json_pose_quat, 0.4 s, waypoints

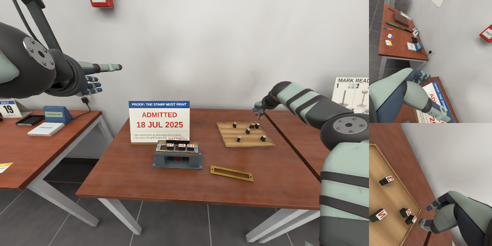R 654 -465 91, 0 -24 -97, 99 -10 3, 14, tips 12 21 105, 13 58 106, 6 36 62, -8 34 56. L 479 159 380, 86 -46 -22, -34 -84 42, 81, tips 13 10 103, 18 -89 104, 3 -89 105, -11 -90 102. Base. Camera 141 -9 475, 79 -8 -61, -10 -100 0
{"right": {"position": [0.654, -0.465, 0.091], "rotation": [0.092, 0.737, 0.664, -0.081], "gripper": 0.014, "thumb": [0.012, 0.021, 0.105], "index": [0.013, 0.058, 0.106], "middle": [0.006, 0.036, 0.062], "ring": [-0.008, 0.034, 0.056]}, "left": {"position": [0.479, 0.159, 0.380], "rotation": [0.284, 0.780, -0.016, 0.558], "gripper": 0.081, "thumb": [0.013, 0.010, 0.103], "index": [0.018, -0.089, 0.104], "middle": [0.003, -0.089, 0.105], "ring": [-0.011, -0.090, 0.102]}, "base": [0.000, 0.000, 0.000]}

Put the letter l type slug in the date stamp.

{"right": {"position": [0.657, -0.485, 0.031], "rotation": [0.089, 0.737, 0.663, -0.093], "gripper": 0.013, "index": [0.012, 0.058, 0.106]}, "left": {"position": [0.478, 0.159, 0.381]}}
